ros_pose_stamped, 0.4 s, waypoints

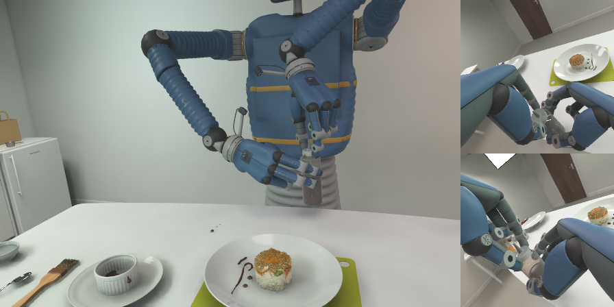R 593 91 135, -37 83 -43, 91 41 0, 50, tips 26 36 198, 42 112 200, 10 112 199, -18 69 90. L 590 98 209, 0 1 -100, -81 -59 0, 22, tips 25 -41 198, 28 -105 200, 11 -72 102, -18 -69 90. Camera 1528 185 447, -91 -33 -25, -32 95 -7
right_pose: {position: {x: 0.5926, y: 0.0906, z: 0.1351}, orientation: {x: -0.460, y: -0.708, z: -0.292, w: 0.450}}
right_gripper: {position: 0.0504}
right_thumb: {thumb_x: 0.0262, thumb_y: 0.0359, thumb_z: 0.1978}
right_index: {index_x: 0.0415, index_y: 0.1119, index_z: 0.1997}
right_middle: {middle_x: 0.0102, middle_y: 0.1124, middle_z: 0.1991}
right_ring: {ring_x: -0.0185, ring_y: 0.0690, ring_z: 0.0896}
left_pose: {position: {x: 0.5898, y: 0.0984, z: 0.2092}, orientation: {x: -0.892, y: 0.451, z: 0.003, w: 0.004}}
left_gripper: {position: 0.0220}
left_thumb: {thumb_x: 0.0252, thumb_y: -0.0407, thumb_z: 0.1977}
left_index: {index_x: 0.0280, index_y: -0.1049, index_z: 0.1999}
left_middle: {middle_x: 0.0112, middle_y: -0.0722, middle_z: 0.1015}
left_ring: {ring_x: -0.0185, ring_y: -0.0685, ring_z: 0.0899}

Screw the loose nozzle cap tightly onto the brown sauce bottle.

right_pose: {position: {x: 0.5927, y: 0.0929, z: 0.1368}, orientation: {x: -0.459, y: -0.709, z: -0.293, w: 0.449}}
right_gripper: {position: 0.0356}
right_thumb: {thumb_x: 0.0301, thumb_y: 0.0662, thumb_z: 0.1908}
right_index: {index_x: 0.0400, index_y: 0.0956, index_z: 0.1960}
right_middle: {middle_x: 0.0099, middle_y: 0.0987, middle_z: 0.1943}
right_ring: {ring_x: -0.0184, ring_y: 0.0690, ring_z: 0.0895}
left_pose: {position: {x: 0.5874, y: 0.0994, z: 0.2094}, orientation: {x: -0.699, y: 0.715, z: 0.000, w: 0.001}}
left_gripper: {position: 0.0069}
left_thumb: {thumb_x: 0.0280, thumb_y: -0.0612, thumb_z: 0.1928}
left_index: {index_x: 0.0311, index_y: -0.0837, index_z: 0.1941}
left_middle: {middle_x: 0.0111, middle_y: -0.0717, middle_z: 0.1018}
left_ring: {ring_x: -0.0184, ring_y: -0.0685, ring_z: 0.0898}
